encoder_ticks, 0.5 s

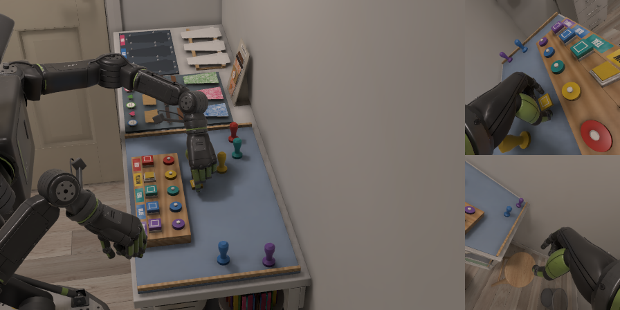R joints 107 99 -72 134 -93 89 -138, 325 -382 1029, 0 0 -100, 99 -13 0, 27, tips 15 18 124, 15 76 126, 6 43 74, -10 40 66, -22 39 59. L joints 76 30 -80 77 104 -63 -47, 525 53 825, -1 -1 -100, -5 100 -1, 26, tips 15 -18 124, 15 -75 125, 7 -43 74, -10 -40 66, -21 -39 59. Torso joints 334. Base. Camera 368 -1354 2046, 14 77 -62, 98 -17 1
3264,3176,1229,3577,991,3063,477,27,15,18,124,15,76,126,6,43,74,-10,40,66,-22,39,59,2908,2384,1141,2921,3232,1333,1509,26,15,-18,124,15,-75,125,7,-43,74,-10,-40,66,-21,-39,59,334,0,0,2048

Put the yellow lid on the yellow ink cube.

3264,3176,1229,3577,991,3063,477,26,15,18,125,16,76,126,6,43,74,-10,40,66,-22,40,59,2908,2384,1142,2919,3232,1332,1507,1,15,-31,124,15,-63,125,7,-43,74,-10,-40,66,-21,-39,59,334,0,0,2048
